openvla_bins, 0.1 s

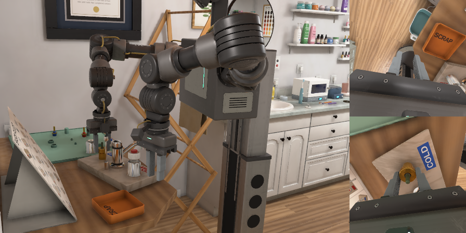R -291 128 1396, -3 97 24, 86 -10 50, 36. L -52 156 951, -3 97 24, -71 -20 68, 28. Base. Camera 550, 3 -97 -24

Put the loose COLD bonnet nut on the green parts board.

128 128 128 129 87 118 60 128 128 128 128 128 128 65 128 128 128
